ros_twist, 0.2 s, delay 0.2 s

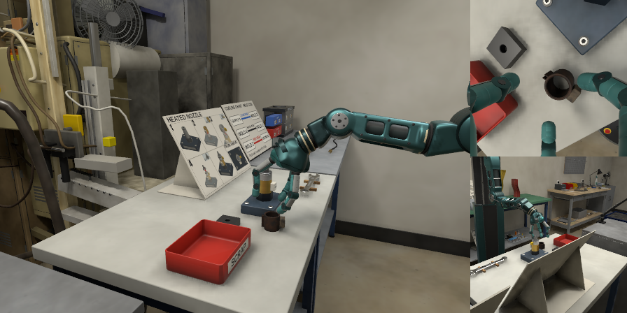R 476 197 85, 28 19 -94, -76 -55 -34, 73, tips 0 -45 153, 39 22 153, -38 22 153. Base. Camera 46 781 369, 68 -70 -24, -72 -70 0

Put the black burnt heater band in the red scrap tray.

twist: {linear: {x: 0.000, y: -0.001, z: -0.113}, angular: {x: 0.00, y: 0.01, z: -0.02}}
gripper: {position: 0.073}
thumb: {thumb_x: 0.000, thumb_y: 0.000, thumb_z: 0.000}
index: {index_x: 0.000, index_y: 0.000, index_z: 0.000}
middle: {middle_x: 0.000, middle_y: 0.000, middle_z: 0.000}
cmd_vel: {linear: {x: 0.000, y: 0.000}, angular: {z: 0.00}}
